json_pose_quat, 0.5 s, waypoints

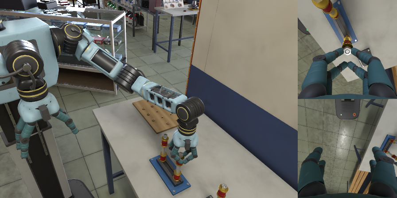R 412 -9 392, 0 0 -100, 0 100 0, 112, tips 19 -66 131, 19 66 131, -19 66 131, -19 -66 131. L 589 364 185, 1 0 -100, 65 76 1, 12, tips 19 14 131, 19 -15 131, -19 -6 128, -19 7 128. Base. Camera 883 -94 802, -60 57 -57, 67 74 3
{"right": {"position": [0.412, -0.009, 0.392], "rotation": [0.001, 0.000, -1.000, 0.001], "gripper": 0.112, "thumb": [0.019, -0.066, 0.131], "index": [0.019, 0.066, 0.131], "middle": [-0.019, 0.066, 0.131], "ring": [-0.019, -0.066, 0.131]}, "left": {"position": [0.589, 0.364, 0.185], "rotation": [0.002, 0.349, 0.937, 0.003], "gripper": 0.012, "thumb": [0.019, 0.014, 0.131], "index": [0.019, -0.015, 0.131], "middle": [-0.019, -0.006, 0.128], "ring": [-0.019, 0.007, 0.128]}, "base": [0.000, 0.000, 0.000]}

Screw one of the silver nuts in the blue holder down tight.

{"right": {"position": [0.412, -0.008, 0.392]}, "left": {"position": [0.593, 0.373, 0.185], "rotation": [0.000, 0.081, 0.997, 0.003], "gripper": 0.026, "thumb": [0.019, 0.021, 0.131], "index": [0.019, -0.022, 0.131], "middle": [-0.019, -0.018, 0.131], "ring": [-0.019, 0.018, 0.130]}}
